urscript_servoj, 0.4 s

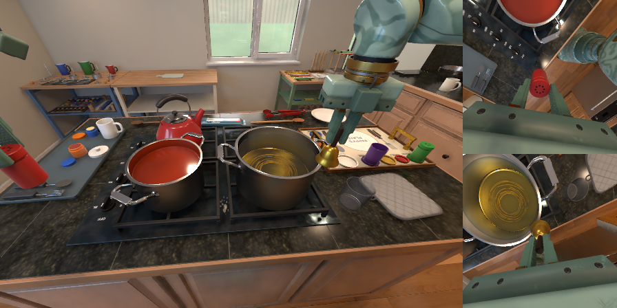R joints 147 55 -123 109 -98 113 -151, 407 -293 298, 0 0 -100, -34 -94 0, 14. L joints 150 53 -122 104 164 -120 14, 406 295 340, 0 0 -100, -95 -33 1, 37. Torso joints 370. Base. Head -10 39. Camera 140 -14 503, 76 -14 -63, -17 -98 0
servoj([2.5633, 0.9629, -2.1449, 1.9081, -1.7101, 1.9731, -2.6275]) # right
rq_move(223) # right
servoj([2.6265, 0.9238, -2.1245, 1.8208, 2.8668, -2.0948, 0.2502]) # left
rq_move(169) # left
set_torso([0.370])
set_base([0.000, 0.000, 0.0000])
set_head([-0.1741, 0.6809])

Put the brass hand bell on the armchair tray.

servoj([2.5633, 0.9624, -2.1450, 1.9069, -1.7098, 1.9737, -2.6288]) # right
rq_move(255) # right
servoj([2.6264, 0.9228, -2.1246, 1.8199, 2.8675, -2.0953, 0.2503]) # left
rq_move(255) # left
set_base([-0.001, -0.098, -0.0795])
